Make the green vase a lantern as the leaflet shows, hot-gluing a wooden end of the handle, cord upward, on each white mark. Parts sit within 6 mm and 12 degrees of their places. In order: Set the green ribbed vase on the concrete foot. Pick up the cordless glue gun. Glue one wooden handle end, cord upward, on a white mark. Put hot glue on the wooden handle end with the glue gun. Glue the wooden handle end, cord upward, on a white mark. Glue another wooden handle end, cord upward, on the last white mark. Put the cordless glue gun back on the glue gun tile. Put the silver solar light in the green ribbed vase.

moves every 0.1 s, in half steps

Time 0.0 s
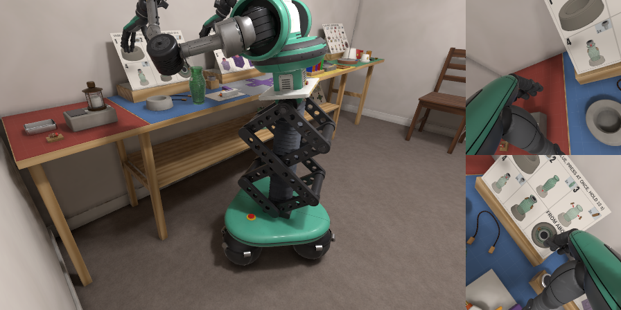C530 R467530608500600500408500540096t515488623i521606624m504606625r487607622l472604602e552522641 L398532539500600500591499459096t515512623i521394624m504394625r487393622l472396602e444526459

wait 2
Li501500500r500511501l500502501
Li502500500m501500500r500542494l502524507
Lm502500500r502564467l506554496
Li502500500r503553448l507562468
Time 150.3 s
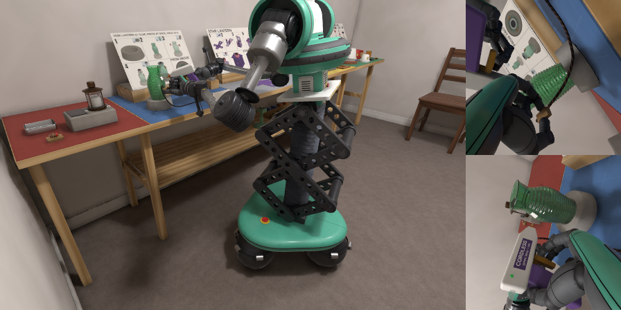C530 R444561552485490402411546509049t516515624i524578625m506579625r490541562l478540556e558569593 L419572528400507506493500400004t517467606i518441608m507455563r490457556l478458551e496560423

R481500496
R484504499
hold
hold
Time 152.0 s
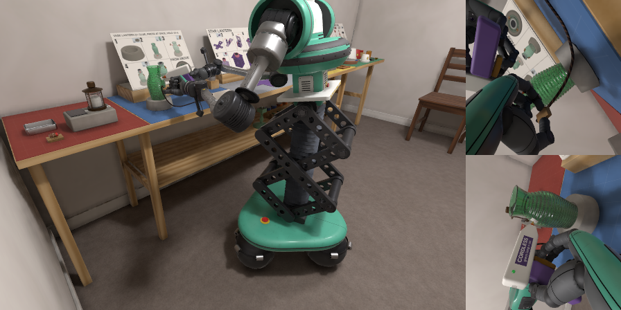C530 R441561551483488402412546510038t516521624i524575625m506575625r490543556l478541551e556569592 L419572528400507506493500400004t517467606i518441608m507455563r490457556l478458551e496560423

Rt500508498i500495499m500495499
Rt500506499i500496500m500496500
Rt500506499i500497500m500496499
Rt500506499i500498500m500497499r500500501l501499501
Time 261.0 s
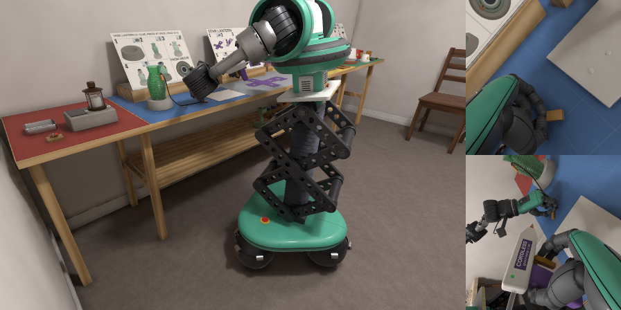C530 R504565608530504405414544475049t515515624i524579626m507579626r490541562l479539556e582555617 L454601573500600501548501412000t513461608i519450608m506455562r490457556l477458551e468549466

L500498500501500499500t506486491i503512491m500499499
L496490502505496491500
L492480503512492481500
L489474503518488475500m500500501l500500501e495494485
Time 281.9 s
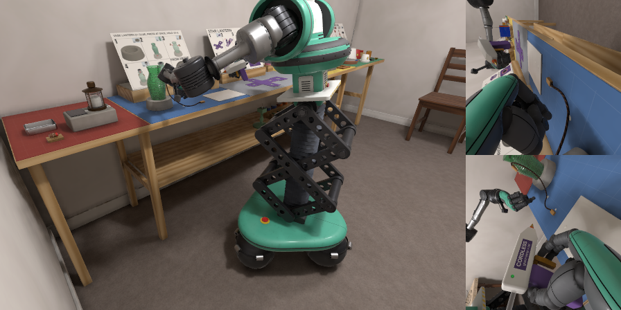C530 R504565608530504405414544475049t515515624i524579626m507579626r490541562l479539556e582555617 L437586551465567565412500453000t521456580i517452625m506456575r490460566l477461559e468539437

L490510505
L481522512
L478530515501500499500
L479530516
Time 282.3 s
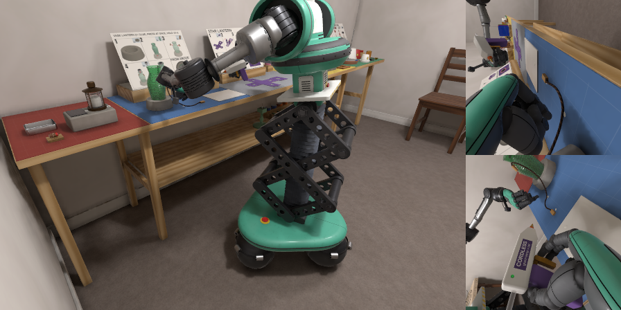C530 R504565608530504405414544475049t515515624i524579626m507579626r490541562l479539556e582555617 L434590553466567566412500453000t521456580i517452625m506456575r490460566l477461559e467541441

L485530513
L492528509
L497522506
L503516506
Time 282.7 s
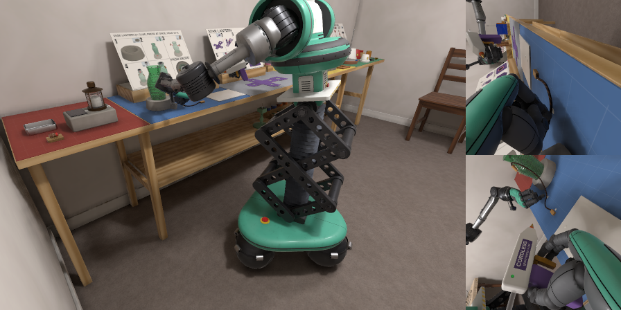C530 R504565608530504405414544475049t515515624i524579626m507579626r490541562l479539556e582555617 L432596556466567566411501454000t521456580i517452625m506456575r490460566l477461559e468544446

L506508508
L512502511e497496503
L513498512501500501500
L510498510
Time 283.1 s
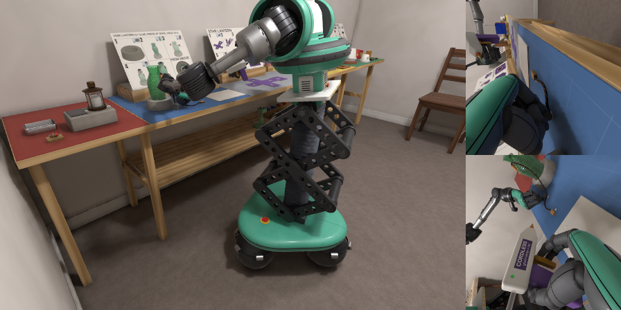C530 R504565608530504405414544475049t515515624i524579626m507579626r490541562l479539556e582555617 L433597558465567566412500453000t521456580i518454624m506456575r490460566l477461559e467544446

L507500507
Li499496501
hold
hold
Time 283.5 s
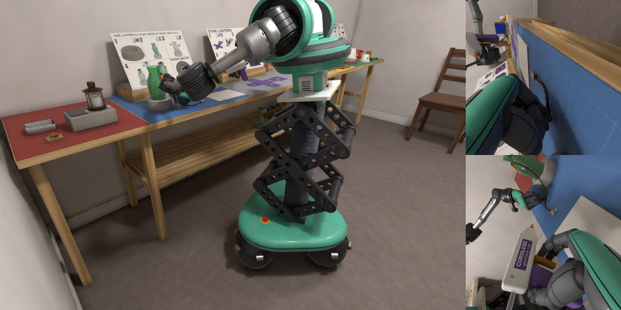C530 R504565608530504405414544475049t515515624i524579626m507579626r490541562l479539556e582555617 L434597558465567566412500453000t521456580i518457623m506456575r490460566l477461559e467544446

L504498504i498493502
Li498492503
L503492503i498491503
L500482500
L504466496
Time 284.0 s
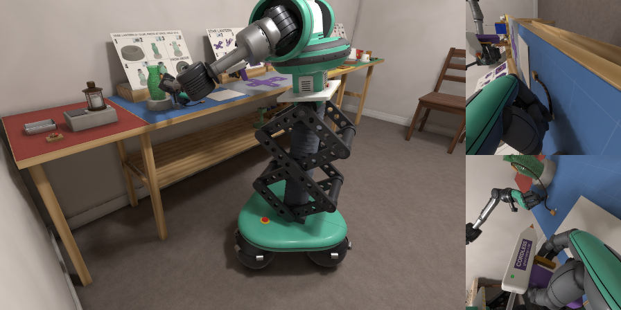C530 R504565608530504405414544475049t515515624i524579626m507579626r490541562l479539556e582555617 L434596558465566566412500453000t521456580i517452625m506456575r490460566l477461559e467544446

L511452486
L518446481498494496500i500502499
L525450485498484490500i501504499
L528466496500474486500e498472468
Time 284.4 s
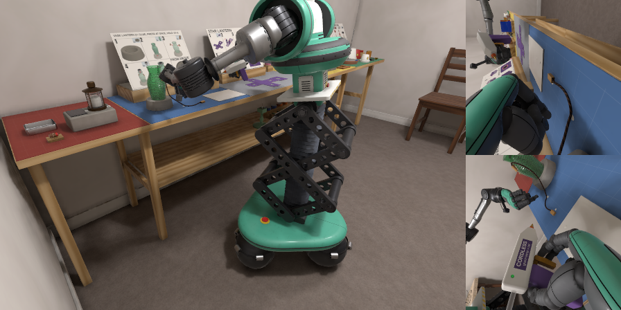C530 R504565608530504405414544475049t515515624i524579626m507579626r490541562l479539556e582555617 L437586555464568564414502449000t521456580i517450625m506456575r490460566l477461559e467539440

L527482506499468483500e496476477
L523490511498466482500
L523492511499466480500
L524494509499466480500
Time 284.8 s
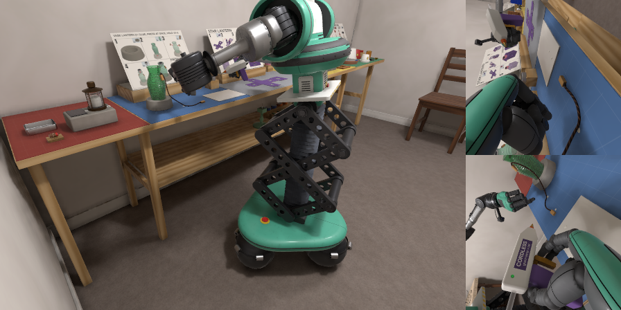C530 R504565608530504405414544475049t515515624i524579626m507579626r490541562l479539556e582555617 L442583556459574553430511430000t521456580i517452625m506456575r490460566l477461559e466535436

L524494509497466480500
L523494511497466480500
L523492511498464479500
L524494512499464480500
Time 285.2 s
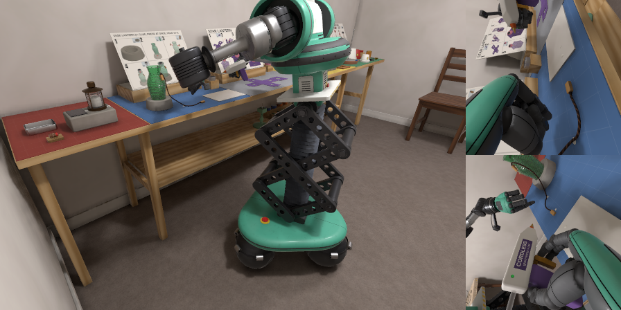C530 R504565608530504405414544475049t515515624i524579626m507579626r490541562l479539556e582555617 L446582558458581541451518415000t521456580i517452625m506456575r490460566l477461559e465532436

L523494511498464482500
L519494512498464482500
L514496511498464482500
L510500512498464482500
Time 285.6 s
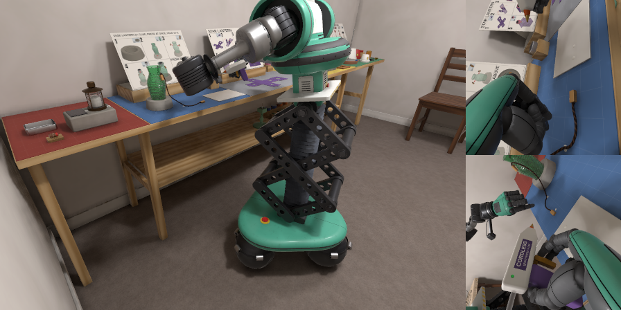C530 R504565608530504405414544475049t515515624i524579626m507579626r490541562l479539556e582555617 L451582560460587530477522405000t521456580i517452625m506456575r490460566l477461559e467539439

L506504511498466482500
L500506511498466482500
L499506510498464482500
L500506511498464482500
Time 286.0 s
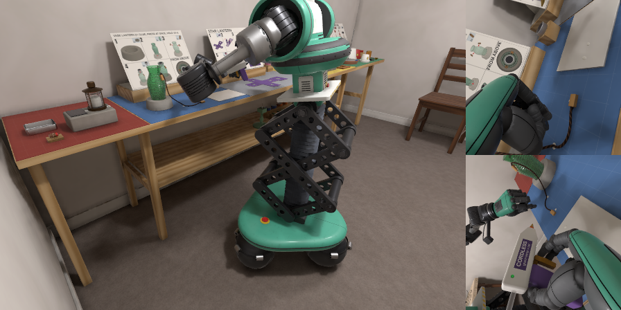C530 R504565608530504405414544475049t515515624i524579626m507579626r490541562l479539556e582555617 L451583562466592519504521402000t521456580i517452625m506456575r490460566l477461559e468545444

L502506513498466482500
L502508513498466482500
L499508513498466482500
L499508510497466480500
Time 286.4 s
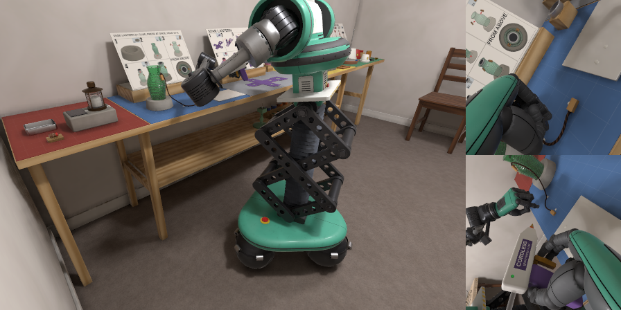C530 R504565608530504405414544475049t515515624i524579626m507579626r490541562l479539556e582555617 L452585564476597510531517406000t521456580i517452625m506456575r490460566l477461559e470550452

L499506510498466482500
L499506510498464482500
L500508511497464483500
L500508511497466483500
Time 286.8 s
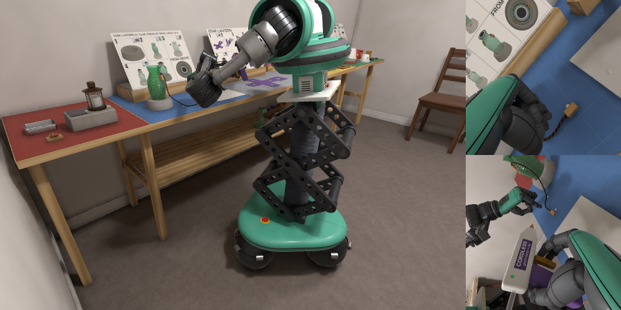C530 R504565608530504405414544475049t515515624i524579626m507579626r490541562l479539556e582555617 L452587566488599504555510417000t521456580i517452625m506456575r490460566l477461559e472553459

L499508510497468483500e504504537
L500506508498472484500
L499504507498478487500
L500502503500486492500
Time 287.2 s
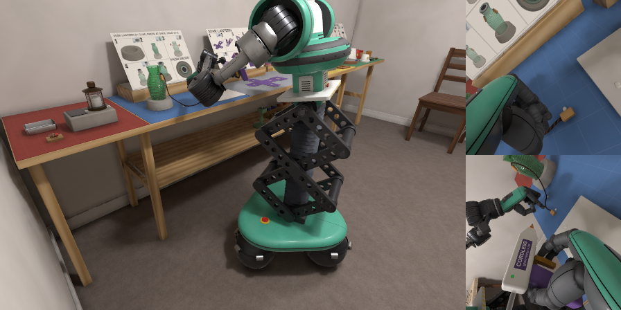C530 R504565608530504405414544475049t515515624i524579626m507579626r490541562l479539556e582555617 L452588568499600500571501430000t521456580i517452625m506456575r490460566l477461559e473555466

L499498501500494497500
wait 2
L501500499
Lt500500503i499496501
Lt499503520i498481504
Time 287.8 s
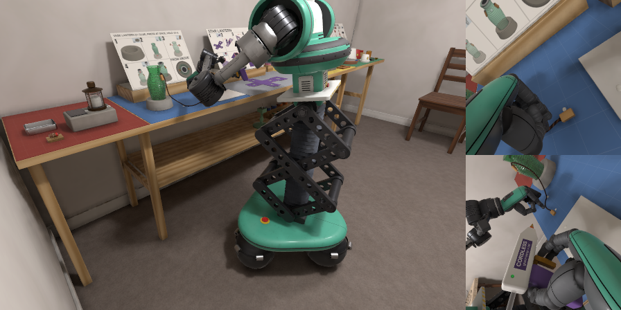C530 R504565608530504405414544475049t515515624i524579626m507579626r490541562l479539556e582555617 L452588568500600500573500432000t521456581i517451625m506456575r490460566l477461559e473555466

Lt496522539i497461503
Lt495545540i498452500l501500500
Lt496549524i500459495
Lt498535507l501500500
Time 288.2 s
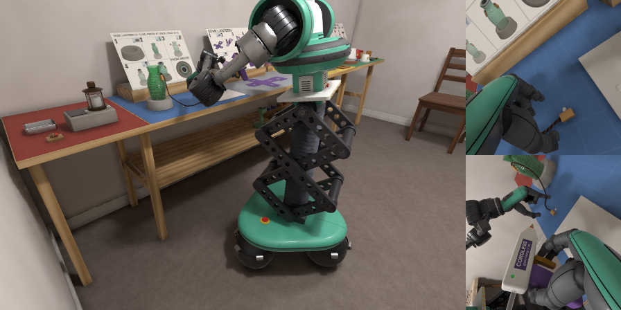C530 R504565608530504405414544475049t515515624i524579626m507579626r490541562l479539556e582555617 L452588568500600500573500432047t516493625i515406627m506456575r490460566l478461559e473555466

Lt499518498
Lt499508498i500494498
hold
hold
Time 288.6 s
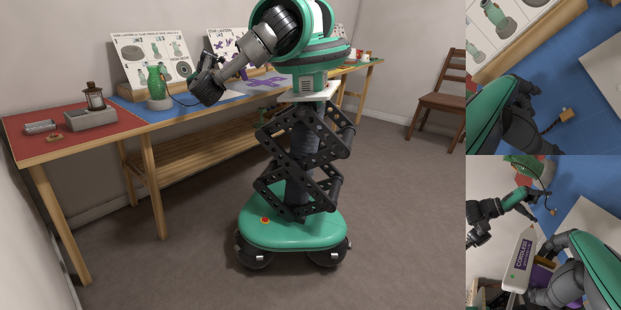C530 R504565608530504405414544475049t515515624i524579626m507579626r490541562l479539556e582555617 L452588568500600500573500432069t515511623i515398625m506456575r490460566l478461559e473555466

hold
hold
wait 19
L500504500t500492502i499502501
L500510500t500486502i499508501
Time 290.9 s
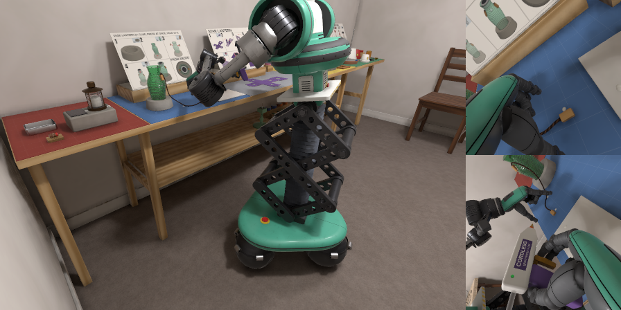C530 R504565608530504405414544475049t515515624i524579626m507579626r490541562l479539556e582555617 L452589568500600500573500432066t515509624i515398625m506456575r490460566l478461559e473555466

L500512500t501485500i500512501
L500512500t500488495i500512497
L501512501t500490489i500510492
L501512501t500488484i500510485
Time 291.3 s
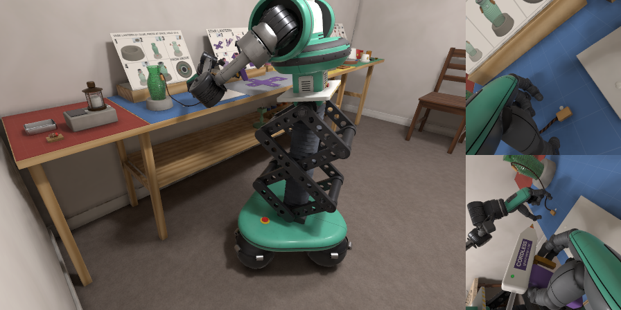C530 R504565608530504405414544475049t515515624i524579626m507579626r490541562l479539556e582555617 L452592568500600500573500432041t515491617i515415621m506456575r490460566l478461559e474556466

L500512500t501490487i501510485
L500512500500498500500t502488492i502510490
L500512500t502490497i502510496
L500512500t501489499i501509499
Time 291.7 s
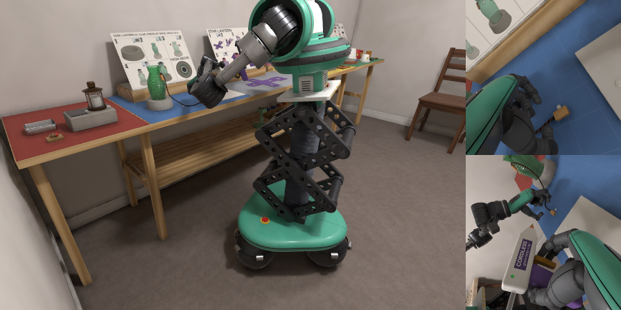C530 R504565608530504405414544475049t515515624i524579626m507579626r490541562l479539556e582555617 L452594568500600500574500432020t517477607i517428608m506456575r490460566l478461559e474556466

L500512500t500495499i500502499
L501512499t500494497i501508496m500500497r500500498l501500498
L501512499t500504500i501505500m500500499r500501500l501500500
L499512499t500501501i500504501r500501500
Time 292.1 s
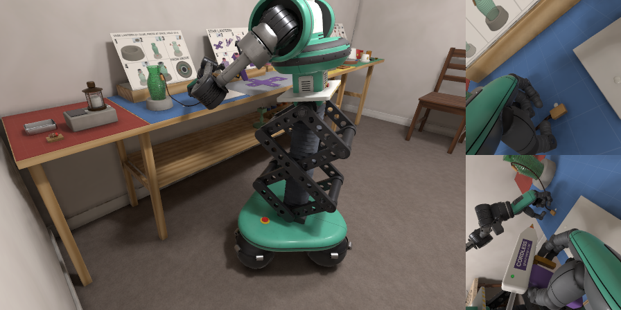C530 R504565608530504405414544475049t515515624i524579626m507579626r490541562l479539556e582555617 L452597568500600500574500432013t517473606i518435606m506456573r490460566l479461559e475557466

L500512500t500500501i500501502m500500502r500500501l500500501
L500512500t500497500m500500501
L500510500t500496498i501506498r500499499
L500506500t501488495i502512494m500500497r500500497l500500498
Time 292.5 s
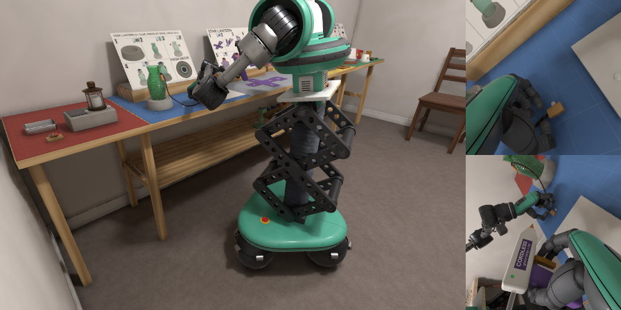C530 R504565608530504405414544475049t515515624i524579626m507579626r490541562l479539556e582555617 L452600569500600500574500432009t517471605i518438607m506457574r490460566l479461559e476558466

L501504499t500499500i500499500m500500501r500500501l501500500
L501504499m500500501r500500501l500500501
L500506500
L500508500t500504502
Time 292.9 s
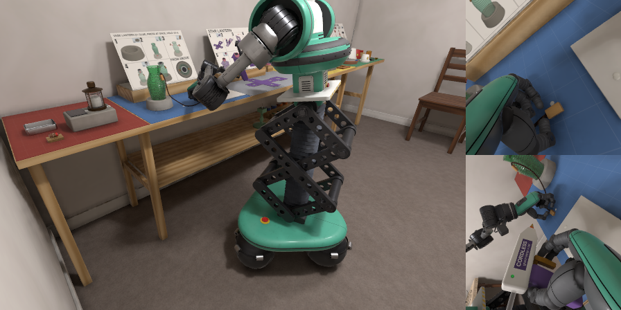C530 R504565608530504405414544475049t515515624i524579626m507579626r490541562l479539556e582555617 L452600569500600500574500432008t517469604i518436607m506457574r490460566l478461560e476558466

Lt500503503
Lt500503503
hold
Lt501503503
